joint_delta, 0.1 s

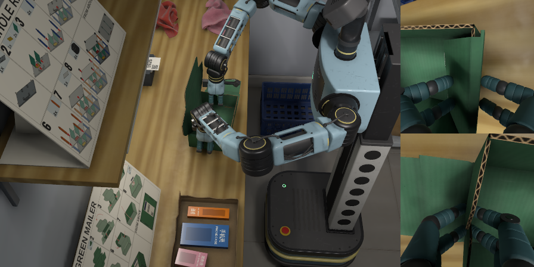R joints 102 32 -124 99 -83 61 152, 465 -135 817, 0 0 -100, 0 100 0, 0, tips 19 -7 130, 19 7 125, -19 7 125, -19 -6 125. L joints 93 32 -111 92 103 -59 -43, 482 72 831, -4 -26 -97, 11 96 -26, 34, tips 19 25 110, 19 -25 109, -19 -25 109, -19 25 109. Torso joints 658. Base. Camera 372 1148 2235, 8 -62 -78, -100 -9 -3

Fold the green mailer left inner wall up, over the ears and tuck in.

R503505500508497498503500t500516492i500482490m500487493r500512493 L533402445472439436597501t500500500i500499500m500500500r500500500
